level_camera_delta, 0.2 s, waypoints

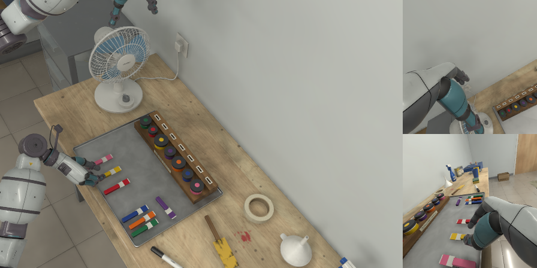R -227 1317 793, 59 70 40, 55 2 -84, 9, tips 22 37 153, 23 79 155, 9 54 93. L -116 789 1045, 0 100 0, -80 0 -60, 119, tips 21 14 152, 30 -130 154, 6 -130 154. Base. Camera 1371, 9 79 60, 99 -12 0

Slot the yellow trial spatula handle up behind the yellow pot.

R499504500500500500501t500500500i500500501m500500500 L500500500 B500500500
